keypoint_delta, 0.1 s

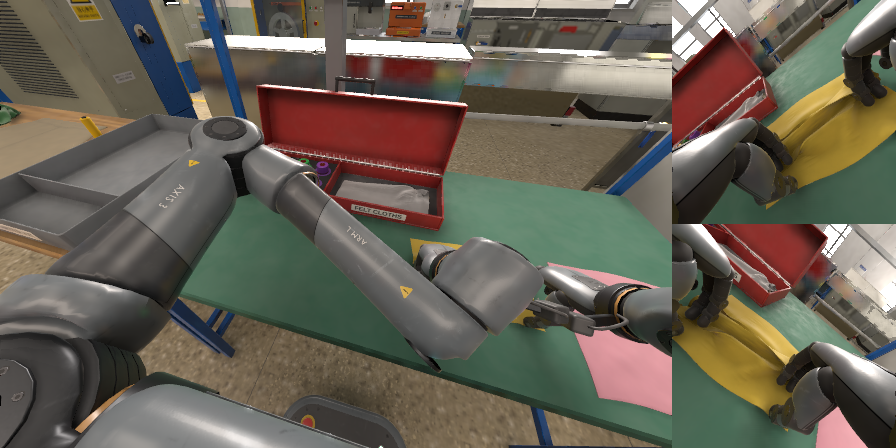R 346 398 174, -1 100 0, 22 0 98, 28, tips 17 25 124, 26 69 124, 6 69 124, -13 40 66. L 188 396 215, 0 100 0, -20 0 -98, 16, tips 17 -31 124, 25 -63 124, 6 -62 124, -13 -40 67. Base. Head 14 46. Camera 417, 0 72 70, 100 0 0

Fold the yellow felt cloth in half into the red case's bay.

R500500500501500504499500496t500499500i500501500m500500500r500500500 L500494502497499487499502495t500500500i500500500m500500500r500500500 B500500500
